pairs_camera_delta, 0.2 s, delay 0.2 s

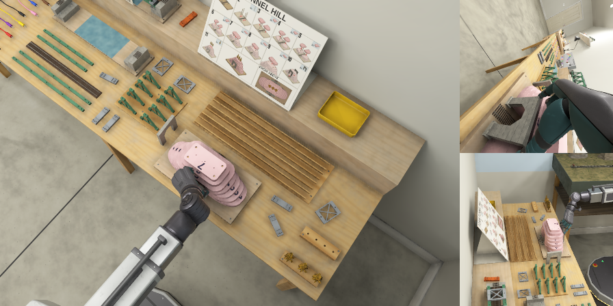R -130 94 1342, 32 -5 95, -77 -59 22, 69, tips 14 -18 118, 16 100 120, 7 33 70, -7 29 65, -15 31 56. Base. Camera 1386, 0 -36 -93

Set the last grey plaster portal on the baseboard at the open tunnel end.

position x=-2 y=-2 z=+2 grip=+1 thumb thumb_x=+0 thumb_y=-2 thumb_z=-1 index index_x=+0 index_y=+0 index_z=+0 middle middle_x=+0 middle_y=+0 middle_z=+0 ring ring_x=-1 ring_y=+0 ring_z=-1 little little_x=+1 little_y=+0 little_z=+0 | base forward=+0 left=+0 turn_left=+0.0
